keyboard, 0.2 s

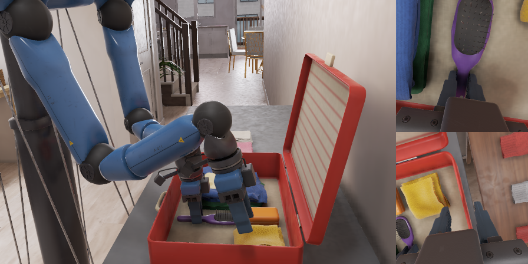R 79 413 636, 27 96 -5, -18 0 -98, 42. L -26 554 878, 9 100 -1, -11 0 -99, 21. Base. Camera 574, -1 32 95, 100 4 0

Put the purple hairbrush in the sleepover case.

L> a1 z21
